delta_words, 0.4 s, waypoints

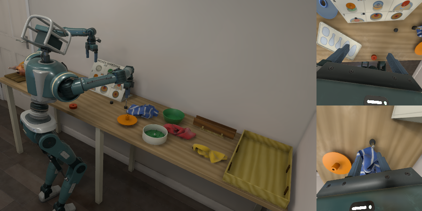R -142 810 1680, 0 100 -1, 16 0 99, 44. L -465 604 1851, 0 100 0, 71 0 -70, 110. Base. Camera 941, 6 46 89, 99 -13 0

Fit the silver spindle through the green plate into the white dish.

R left 11 down 18 away 17 cw 1 L right 0 B500500500
